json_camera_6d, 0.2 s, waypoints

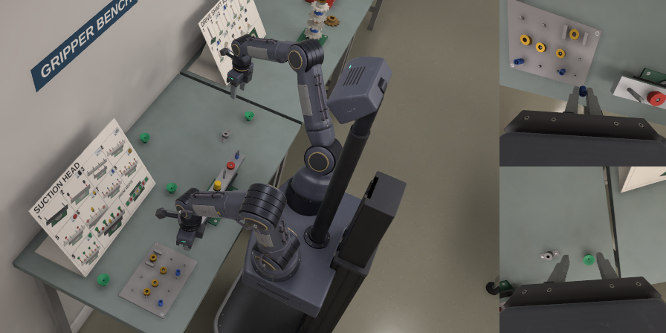R -46 -293 2084, -11 62 78, 56 -61 56, 52. L -191 242 1666, -12 62 77, 23 -74 63, 14. Base. Camera 1571, 12 -62 -77
{"right": {"position": [-0.046, -0.293, 2.084], "rotation": [-0.818, -0.501, 0.283, 0.565, -0.605, 0.561], "gripper": 0.052}, "left": {"position": [-0.191, 0.242, 1.666], "rotation": [-0.966, -0.254, 0.056, 0.231, -0.740, 0.632], "gripper": 0.014}, "base": [0.000, 0.000, 0.000]}

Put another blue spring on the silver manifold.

{"right": {"position": [-0.046, -0.293, 2.084], "rotation": [-0.818, -0.501, 0.283, 0.565, -0.605, 0.561], "gripper": 0.052}, "left": {"position": [-0.175, 0.195, 1.666], "rotation": [-0.966, -0.251, 0.059, 0.231, -0.741, 0.631], "gripper": 0.009}, "base": [0.000, 0.000, 0.000]}
